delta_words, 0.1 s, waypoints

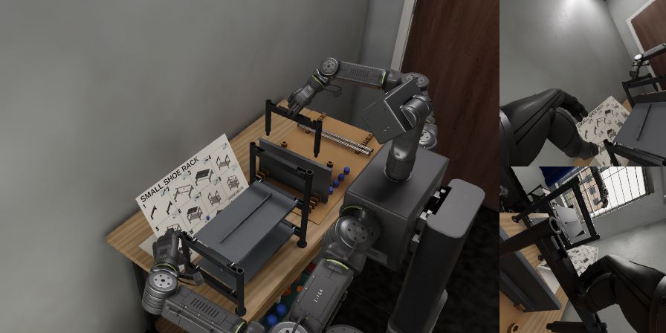R 162 1099 1506, -43 89 11, -57 -17 -81, 15, tips 14 26 104, 18 53 105, 4 54 105, -8 34 56, -18 33 50. L -168 1009 823, 20 75 63, 26 58 -77, 41, tips 9 -5 104, 18 -59 105, 3 -59 105, -8 -34 56, -18 -33 50. Base. Camera 1407, 0 67 74, 100 0 0

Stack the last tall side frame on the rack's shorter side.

R left 13 up 90 near 25 tipaway 0 close 15t501520492i499490497m500491496r500500500l501500499 L right 0 tipleft 1 open 1t500500499i500500499m500499500r500500499l500500499 B500500500
